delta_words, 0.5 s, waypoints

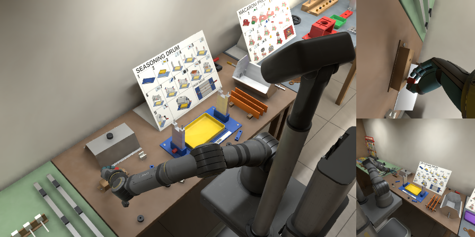R -244 1065 752, 21 62 75, -96 0 27, 17, tips 13 24 105, 20 54 105, 5 53 105. Base. Camera 1116, -1 72 69, 100 1 0

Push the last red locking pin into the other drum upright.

R right 0 close 17t500507498i500494499m500495499 B500500500
